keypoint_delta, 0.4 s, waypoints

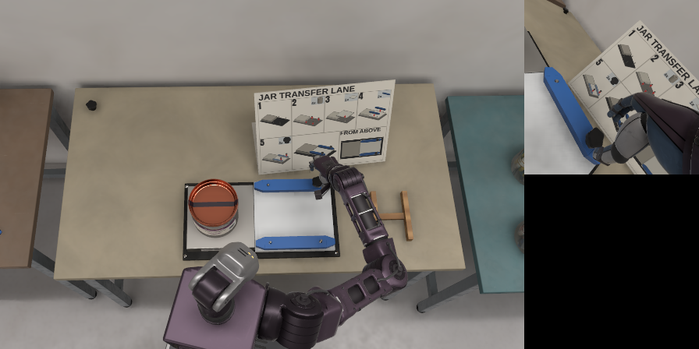R 207 1484 597, -1 100 -1, -39 0 92, 50, tips 12 8 105, 20 71 105, 5 71 105, -8 34 55, -18 33 50. Base. Camera 1608, 2 93 38, 100 -3 0

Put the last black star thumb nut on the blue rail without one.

R500494501499501499499501499t499499500i501501500m500499500r500500499l500499500 B500500500
